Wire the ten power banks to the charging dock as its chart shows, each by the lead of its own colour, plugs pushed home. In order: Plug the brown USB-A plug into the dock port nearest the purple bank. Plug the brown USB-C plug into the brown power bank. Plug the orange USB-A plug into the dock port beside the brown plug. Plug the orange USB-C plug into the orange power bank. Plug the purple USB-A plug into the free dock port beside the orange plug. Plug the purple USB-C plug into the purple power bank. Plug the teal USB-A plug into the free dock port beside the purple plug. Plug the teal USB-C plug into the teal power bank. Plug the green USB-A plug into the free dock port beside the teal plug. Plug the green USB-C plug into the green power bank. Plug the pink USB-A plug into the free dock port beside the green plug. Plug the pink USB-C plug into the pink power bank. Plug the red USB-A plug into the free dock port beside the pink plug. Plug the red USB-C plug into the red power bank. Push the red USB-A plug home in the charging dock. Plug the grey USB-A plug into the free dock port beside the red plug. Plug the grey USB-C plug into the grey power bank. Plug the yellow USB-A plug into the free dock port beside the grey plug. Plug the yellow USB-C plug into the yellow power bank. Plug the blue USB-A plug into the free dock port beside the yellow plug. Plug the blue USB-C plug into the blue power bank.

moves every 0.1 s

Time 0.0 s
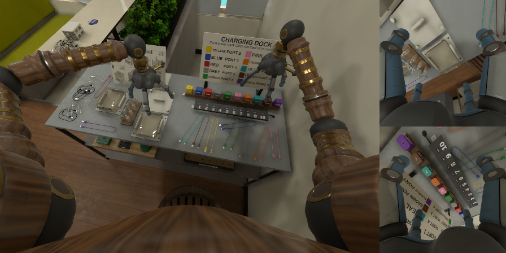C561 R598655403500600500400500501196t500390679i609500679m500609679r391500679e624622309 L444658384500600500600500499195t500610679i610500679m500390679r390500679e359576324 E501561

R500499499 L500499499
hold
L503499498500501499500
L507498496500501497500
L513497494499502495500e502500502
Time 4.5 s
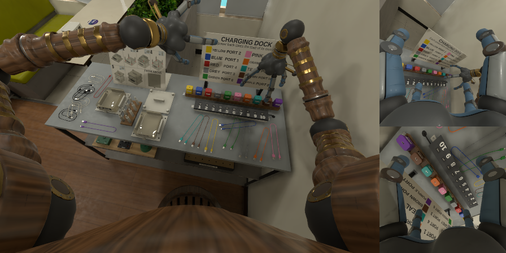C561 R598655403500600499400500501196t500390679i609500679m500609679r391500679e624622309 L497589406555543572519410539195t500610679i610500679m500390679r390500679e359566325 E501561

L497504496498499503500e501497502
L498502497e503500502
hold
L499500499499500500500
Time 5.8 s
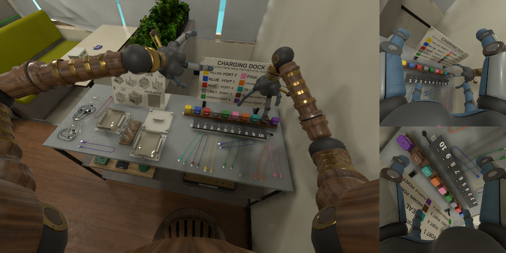C555 R596657402500600499400500500196t500390679i609500679m500609679r391500679e623624308 L495593404553545572520411541195t500610679i610500679m500390679r390500679e359568322 E500554

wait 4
Li503500499r497500499
Li513500495r487500495
Li523500489r477500489
Li529500483r471500483
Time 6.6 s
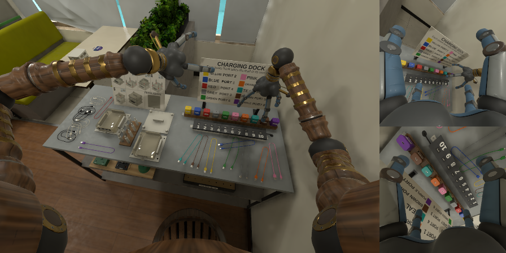C554 R596657402500600499400500500196t500390679i609500679m500609679r391500679e623625308 L495593404553545572520411541195t500610679i622500674m500390679r378500674e359568322 E500554

Li523500484r477500484
hold
Li507500494r493500494
hold
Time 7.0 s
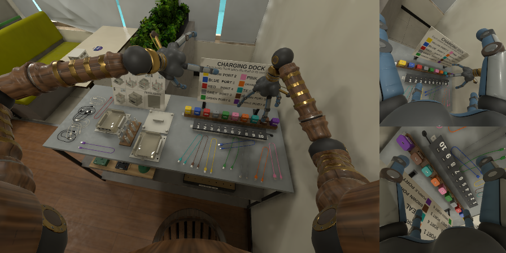C554 R596657402500600499400500500196t500390679i609500679m500609679r391500679e623625308 L495593404553545572520411541195t500610679i643500660m500390679r357500660e359568322 E500554

Lt500499500m500501500
R495496501500499501500t500506500i494500500m500494500r506500500 L501501496497500500500t500494500m500506500
R487491505501497503500t500512500i489500500m500489500r511500500e503487511 L504505491493500500500t500489500m500512500
R474484512501495505500t500511500i489500500m500489500r511500500e508471518 L509513483485499500500t500489500m500512500
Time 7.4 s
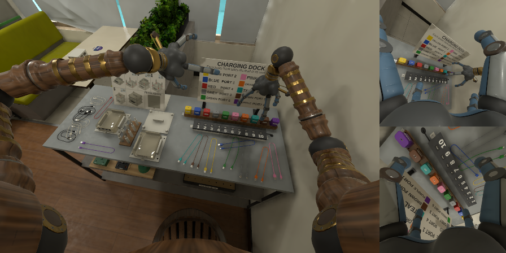C554 R595656402499600499400499499192t500394679i606500679m500606679r394500679e624623309 L496594403553548570520413544192t500606679i646500657m500394679r354500657e360567323 E500554

R462475517500492508500t500509500i489500500m500489500r511500500e509455525 L515520475477498500500t500491500m500511500
R453466519500492510500t500506500i489500500m500489500r511500500e507444530 L519525469472496501500t500494500m500511500
R451460518499493511500t500505500i489500500m500489500r511500500e503439530 L522528465470493502500t500495500m500511500
R453455513498495511500t500505500i489500500m500489500r511500500e495446529 L525530461470490503500t500495500m500511500
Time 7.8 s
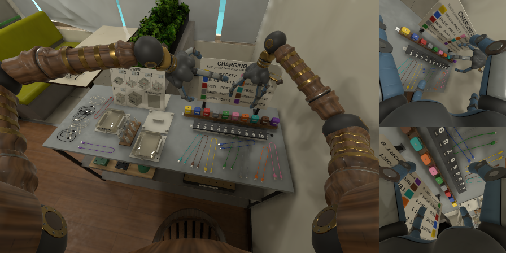C554 R577645410488599499401488488165t500406679i591500679m500591679r409500679e627600320 L503604391550569552517433572165t500594679i646500657m500409679r354500657e369560330 E500554

R455450509497498511500t500507500i489500500m500489500r511500500e489454526 L527532458471487505500t500493500m500511500
R458448504495501511500t500508500i489500500m500489500r511500500e485463523 L529533455473484506500t500492500m500511500
R462444499494502511500t500508500i489500500m500489500r511500500e485463520 L531533454476482507500t500492500m500511500e554500527
R465442494494505510500t500508500i489500500m500489500r511500500e488463516 L532534452479479507500t500492500m500512500e558503525
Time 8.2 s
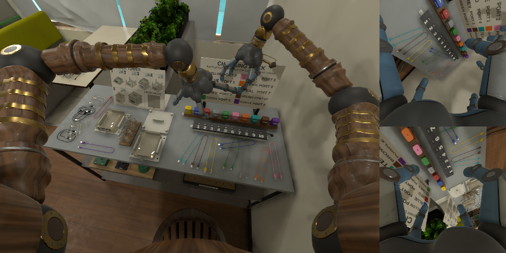C554 R558624413473596492405472488144t500415679i578500679m500578679r422500679e623582329 L515619372536589528501470595143t500585679i646500657m500423679r354500657e389559342 E500554

R469440490493507509500t500509500i489500500m500489500r511500500e489466513 L532534452482477508500t500492500m500512500e559510522
R472438486492509509500t500509500i488500500m500488500r512500500e493463509 L531534451485476508500t500492500m500512500e560512519
R474437484492510508500t500509500i488500500m500488500r512500500e495466505 L531532452487474507500t500492500m500512500e560514516
R477436481492511508500t500509500i488500500m500488500r512500500e496473504 L531531452489473506500t500492500m500512500e558518511
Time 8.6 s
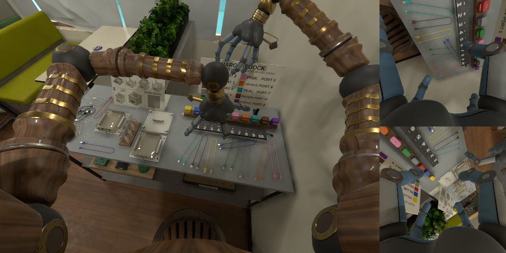C554 R543594408459590486409459505116t500427679i563500679m500563679r437500679e621566332 L530637348517598512463495593116t500574679i646500657m500438679r354500657e415563351 E500554

R479437478492513508500t500511500i487500500m500487500r513500500e498479501 L531532452491473506500t500489500m500512500e557521507
R481436476492514507500t500512500i487500500m500487500r513500500e500479500 L531530453493472505500t500489499m500513499e558523503
R484436474492514507500t500512500i487500500m500487500r513500500e503479497 L531530452494471504500t500488500m500513495e556526499
R486437472492515507500t500513500i487500500m500487500r513500500e506479494 L530529452495471504500t500488500m500512490e552526496
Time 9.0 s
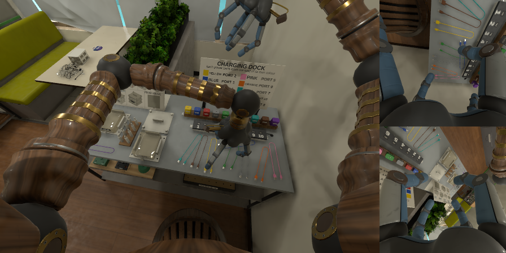C554 R535567399447584486417452528087t500441679i548500679m500548679r452500679e623556331 L543651328505600505427501568088t500561679i646500657m500453678r354500657e440573352 E500554

R487437471492516507500t500513499i494500499m500494499r506500499e508478492 L529529453496472503500t500488500m500511488e550526493
R489438469492516507500t500513499i494500499m500494499r506500499e509477489 L523523462497476502500t500488498m500512488e537521492
R491438469492516507500t500513500e511476486 L516515473498483501500t500488493m500511493
R491439469493516507500t500502499i493500498m500493498r507500498e512476484 L508508485499491500500t500489490m500511496
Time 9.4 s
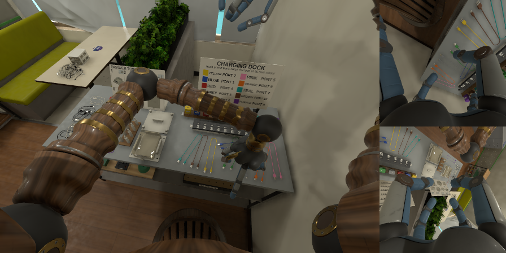C554 R530540387437577492432450553062t500457679i539500679m500539679r461500679e627544325 L553661312499600501408499538057t500545676i646500657m500468664r354500657e457581349 E500554

R492441469493516507500t500509496i481500493m500481493r519500493e511480485 Lt500490489m500506499
R493451473494514506500t500503500i500500501m500500501r500500501e507487490 Lt500488491m500505500
R495466481496510504500t500508498i494500498m500494498r506500498 Lt500489494m500504500
R500498499500500501500t500513496i488500494m500488494r512500494 L501500499500500500500t500492497m500504500
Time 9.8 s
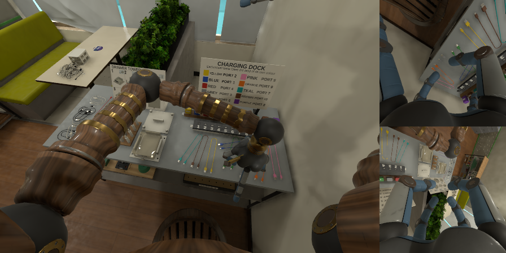C554 R528526380432574496442450564048t500464677i532500677m500532677r468500677e631538322 L555662311500600500407500536035t500530664i646500657m500476663r354500657e459582349 E500554

Rt500520492i475500487m500475487r525500487 L501500499t500495499
R499498497500500500500i480500489m500480489r520500489 Lt500496500
Ri490500495m500490495r510500495 Lt500496500
Rt500501500i499500500m500498500r501500500 Lt500498499i499500501m500502499r501500501
